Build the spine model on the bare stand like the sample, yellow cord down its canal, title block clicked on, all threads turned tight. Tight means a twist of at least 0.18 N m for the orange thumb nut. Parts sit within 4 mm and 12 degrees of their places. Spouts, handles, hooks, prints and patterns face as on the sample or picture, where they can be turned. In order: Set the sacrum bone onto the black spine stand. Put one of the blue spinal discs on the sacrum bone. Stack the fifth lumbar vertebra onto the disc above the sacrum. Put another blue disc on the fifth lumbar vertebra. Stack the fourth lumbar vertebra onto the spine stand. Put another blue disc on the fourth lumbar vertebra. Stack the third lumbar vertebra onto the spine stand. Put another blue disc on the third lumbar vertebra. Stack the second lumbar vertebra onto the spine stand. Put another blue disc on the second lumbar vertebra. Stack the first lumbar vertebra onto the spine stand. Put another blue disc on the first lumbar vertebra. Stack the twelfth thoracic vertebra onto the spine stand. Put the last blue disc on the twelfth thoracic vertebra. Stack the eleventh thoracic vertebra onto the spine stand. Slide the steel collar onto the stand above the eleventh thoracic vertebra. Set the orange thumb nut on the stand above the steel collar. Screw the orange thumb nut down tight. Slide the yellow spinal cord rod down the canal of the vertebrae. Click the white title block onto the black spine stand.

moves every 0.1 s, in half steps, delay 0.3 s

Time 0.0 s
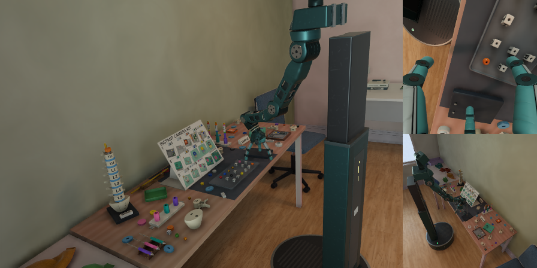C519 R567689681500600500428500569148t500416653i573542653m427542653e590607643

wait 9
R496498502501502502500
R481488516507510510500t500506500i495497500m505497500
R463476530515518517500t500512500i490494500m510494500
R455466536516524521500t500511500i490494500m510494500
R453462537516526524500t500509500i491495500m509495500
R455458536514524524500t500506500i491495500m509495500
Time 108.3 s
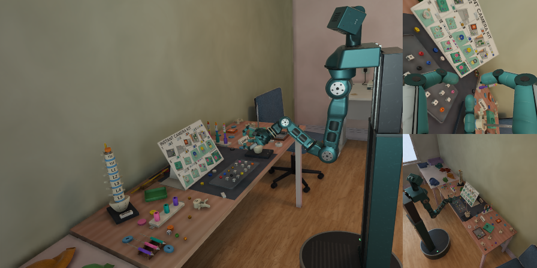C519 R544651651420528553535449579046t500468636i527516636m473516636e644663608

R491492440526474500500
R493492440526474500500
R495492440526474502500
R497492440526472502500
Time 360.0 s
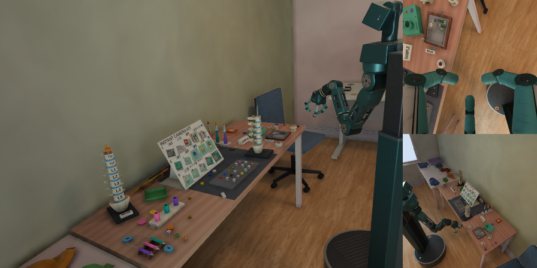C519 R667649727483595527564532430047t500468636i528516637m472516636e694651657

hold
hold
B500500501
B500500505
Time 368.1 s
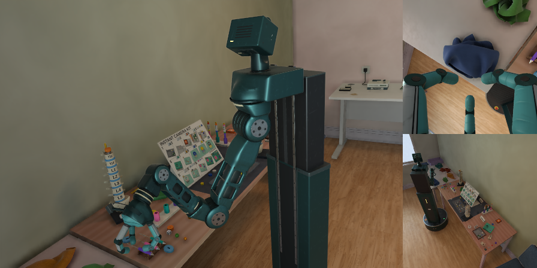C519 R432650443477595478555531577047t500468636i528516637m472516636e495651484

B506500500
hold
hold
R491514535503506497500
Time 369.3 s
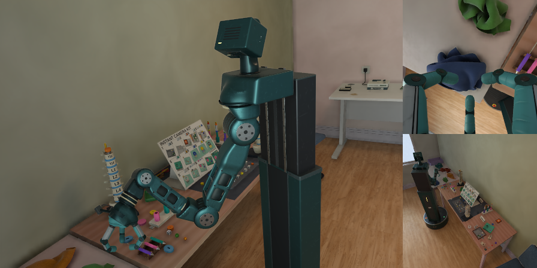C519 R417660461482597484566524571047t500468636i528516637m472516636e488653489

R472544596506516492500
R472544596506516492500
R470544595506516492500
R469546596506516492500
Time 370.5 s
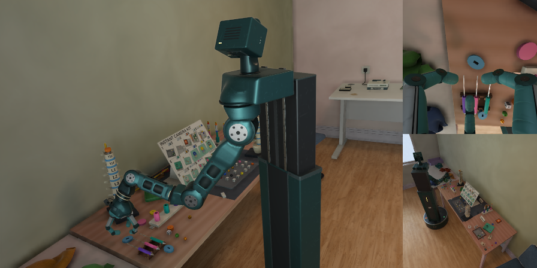C519 R400689521498600498589502545047t500468636i528516637m472516636e478646510

R501498499
hold
hold
R499500499
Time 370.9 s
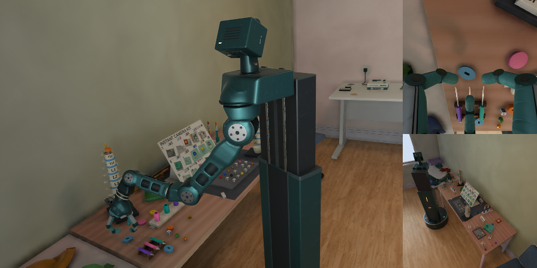C519 R398691527500600500591500542047t500468636i528516637m472516636e476644513

hold
hold
hold
R489514491
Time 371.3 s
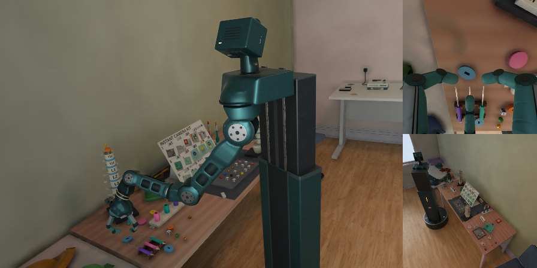C519 R398691526500600500591500542047t500468636i528516637m472516636e476644513

R477526483
R478534485
R485536489501502501500
R495534494
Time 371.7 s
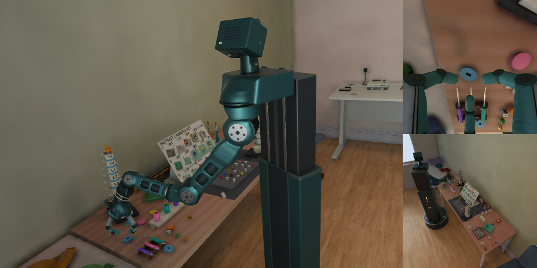C519 R397693525500600500591500542047t500468636i528516637m472516636e475643512

R499530499
R501526501
R500520500
R500510500
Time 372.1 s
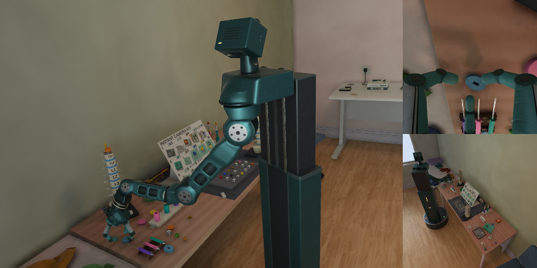C519 R394700523500600500591500541047t500468636i528516637m472516636e473642511

hold
hold
hold
hold
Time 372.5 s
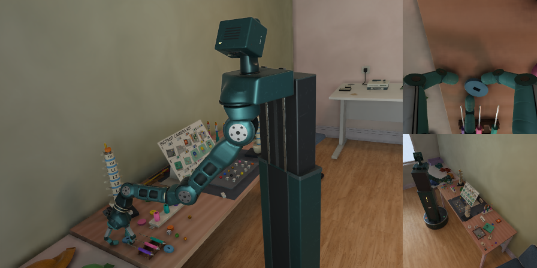C519 R394703523500600500591500541047t500468636i528516637m472516636e474642511

R500502500t500504500i495497500m504498500
hold
R500502500t500504500
Rt500505500i496498499m504498500
Rt500501500i498499499m501499500
Rt500501499i495497497m504498498
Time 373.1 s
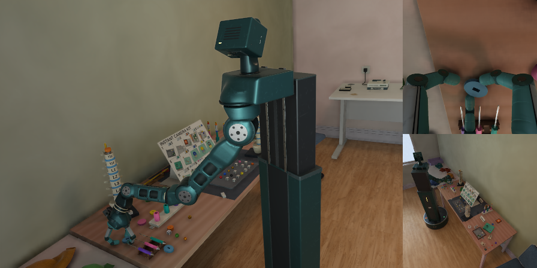C519 R394704524500600500591500541040t500472636i524514637m475514636e474642511

Rt500502498i492496496m507496496
Rt500504497i492495495m508495495
Rt500503498
hold
hold
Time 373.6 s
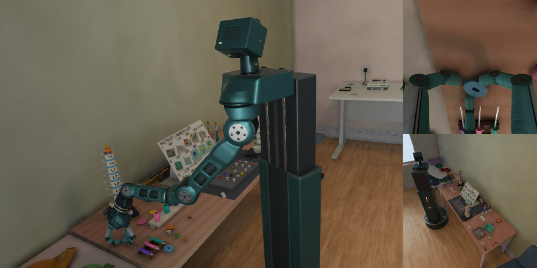C519 R394704524500600500591500541037t500475635i523514637m475514636e473642511

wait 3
R500482500
R500462500
R500440497500498500500
R507428493497494500500
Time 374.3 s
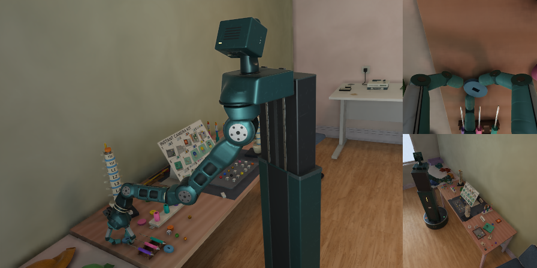C519 R394704524500600500591500541035t500478633i524514637m475514636e474642511

R516416485497488500500
R526414479497484500500
R529424476497482500500
R528440480496484498500
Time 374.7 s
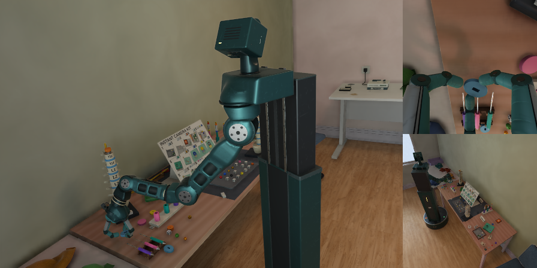C519 R395693523499600500590501543035t500478633i523514637m475514636e474642511

R517464489
R506486497499496499500
hold
hold
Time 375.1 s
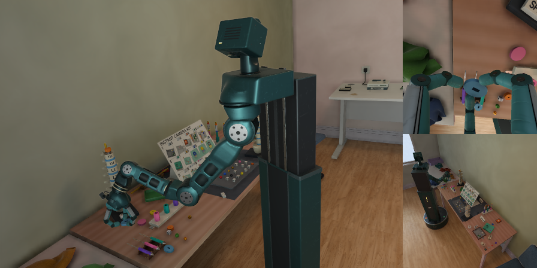C519 R400677519499600498585502553035t500478633i523514637m475514636e475643511

hold
Rt500491505
Ri495497497m505497497
Rt500491505m505497498
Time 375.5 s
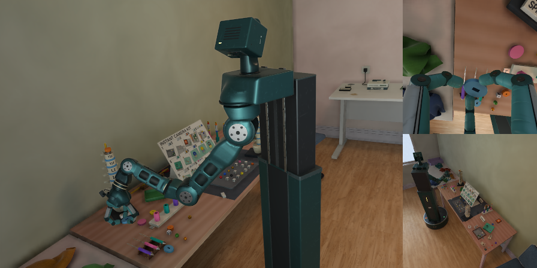C519 R401675518500600497584502555035t500478633i523514637m475514636e474643511

Rt500494504
hold
hold
Rm504497498
